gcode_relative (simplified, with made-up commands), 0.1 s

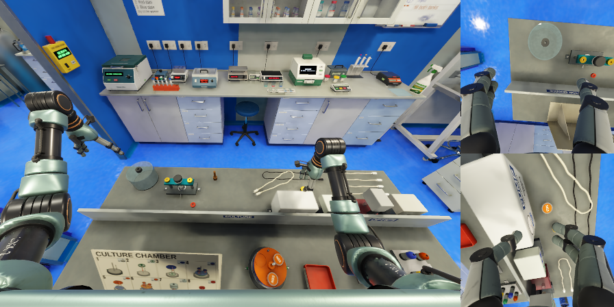R 507 -345 188, 0 1 -100, 98 -22 -1, 48, tips 0 -33 146, 12 32 147, -12 32 147. L 564 533 336, 9 3 -100, 0 -100 -3, 126, tips 0 75 145, 12 -74 147, -12 -74 147. Base. Head 0 48. Camera 134 1 808, 67 0 -75, 0 -100 0

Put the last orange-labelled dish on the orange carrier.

T1 G91 G1 X11.1 Y-0.3 Z-9.5 A-0.2 B-0.1 C-6.5 S48.4
